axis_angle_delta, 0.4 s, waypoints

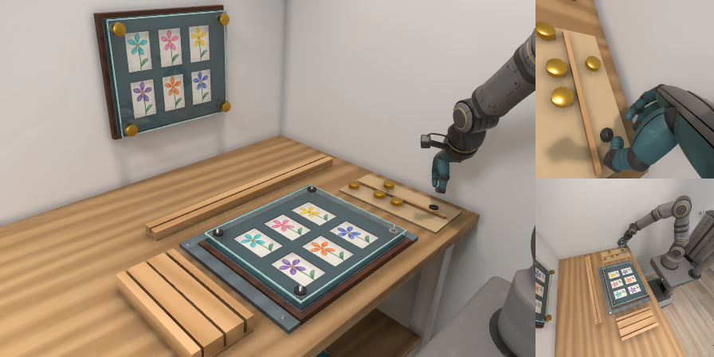R 376 -282 52, -6 16 -99, 58 -80 -16, 16, tips 14 19 90, 14 59 92, 5 36 62. Base. Camera 12 585 511, 64 -62 -45, -68 -73 2

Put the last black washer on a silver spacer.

position: -0.3 -0.4 -1.1; rotation: -0.23 -0.18 0.96 26.4; gripper: 1.6; thumb: 0.0 0.0 0.0; index: 0.0 0.0 0.0; middle: 0.0 0.0 0.0
base: 0.0 0.0 0.0
